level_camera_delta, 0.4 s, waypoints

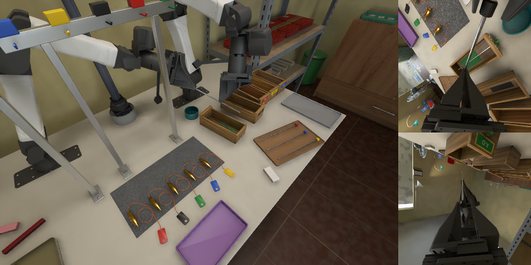R -30 354 538, 96 23 -18, 8 40 91, 24. L 68 388 512, -4 91 -41, 7 42 91, 3. Camera 1301, -1 74 67, 100 2 0

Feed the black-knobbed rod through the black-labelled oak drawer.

R500500499499501500481 L500500500500500500497
